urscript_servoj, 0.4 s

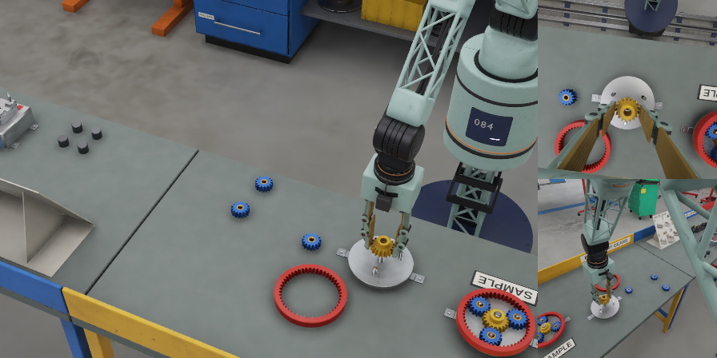R joints 10 42 102 0 37 -8, 801 -131 96, 0 0 -100, 3 100 0, 57. Torso joints 166. Camera 1998 112 1479, -65 -30 -70, -41 91 -1
servoj([0.1689, 0.7336, 1.7737, 0.0029, 0.6382, -0.1459])
rq_move(172)
set_torso([0.166])

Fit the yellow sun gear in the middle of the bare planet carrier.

servoj([0.1688, 0.7546, 1.7795, 0.0026, 0.6107, -0.1459])
rq_move(186)
